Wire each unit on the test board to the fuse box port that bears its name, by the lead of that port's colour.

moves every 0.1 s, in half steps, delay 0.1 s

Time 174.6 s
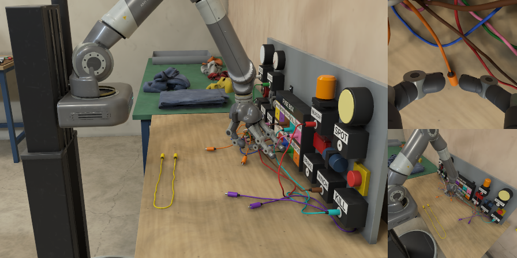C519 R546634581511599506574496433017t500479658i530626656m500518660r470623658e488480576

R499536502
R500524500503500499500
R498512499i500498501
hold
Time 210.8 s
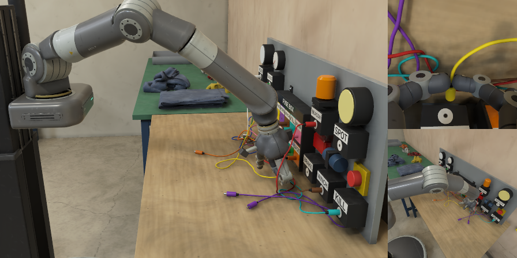C519 R565636528528595515481490598001t500485658i530605672m500510659r470594676e465515511

hold
hold
hold
R508500501506500496500
R517500500512502490500
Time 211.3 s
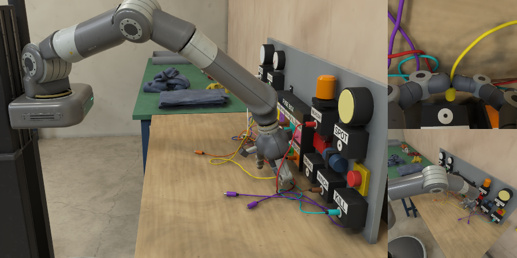C519 R566636529528595516481490598001t500485658i530605672m500510659r470594677e464515510

R524500498516502487500t500505497m500492496
R530500499516502487500
R530500501512502490500t500505498m500493497
R525500501507502494500t500505497m500492496
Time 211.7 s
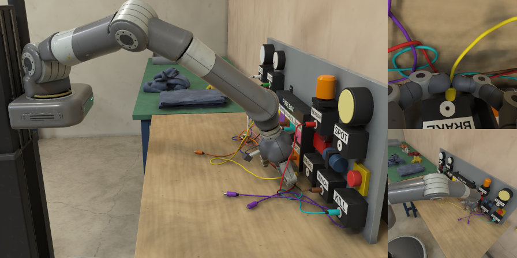C519 R571636529536590524481482596001t500485658i530605672m500509659r470594677e463520505

R522498500503500497500t500505498m500493497
R518498503
R514498503501500498500
R509496504500502496500
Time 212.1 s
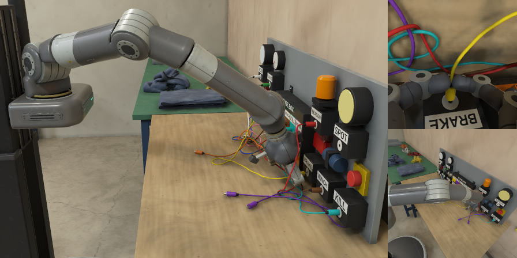C519 R576636529538588527481479596001t500485658i530605672m500510660r470594677e464525504

R509490505500502494500t500506496m500491495
R509488505500500494500t500507496m500489494
R512488507502500494500t500508495m500488493
R518488509t500509495m500486492
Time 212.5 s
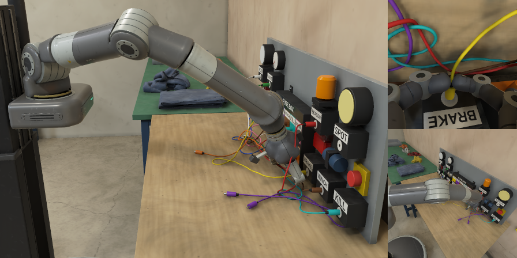C519 R577635530542587527481479596001t500485658i530605672m500510660r470594677e463524504

R522490508500500496500t500510494m500485491
R528490506m500484491
R526492505
R530492505
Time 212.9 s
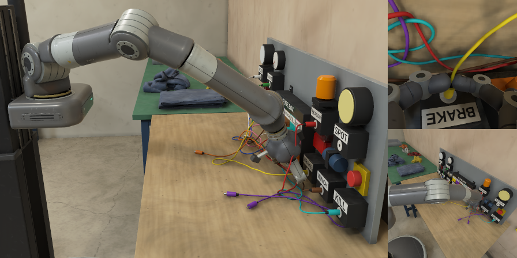C519 R578634530542586527482479596001t500486658i530605672m500510659r470594677e464525504

R532492506
R530492505
R522492504
R513492505
